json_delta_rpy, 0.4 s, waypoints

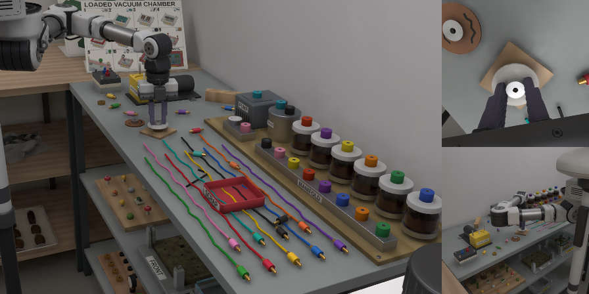R 612 -53 41, 0 0 -100, 94 -33 1, 23. Base. Camera -174 -1436 680, 54 73 -41, 82 -58 5

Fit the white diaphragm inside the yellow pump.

{"arm": {"position": {"x": 5.7, "y": 13.2, "z": 79.5}, "rotation": {"roll": 0.0, "pitch": 0.3, "yaw": 8.4}, "grip": 0.16}}
